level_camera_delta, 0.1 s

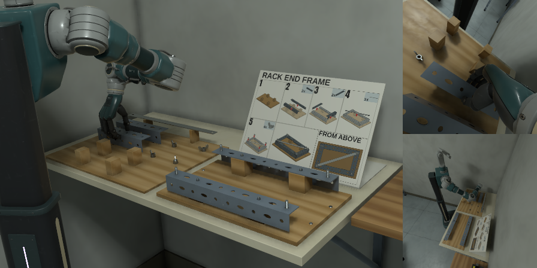R -329 582 1683, 24 96 16, -61 28 -74, 33, tips 16 21 124, 21 69 125, 4 70 125, -13 69 121, -27 63 109. Base. Camera 633, -3 34 94, 100 7 0

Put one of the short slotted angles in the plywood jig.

R501491500500500500485t502532489i499480494m500489497r500496499l500500500 B500500500
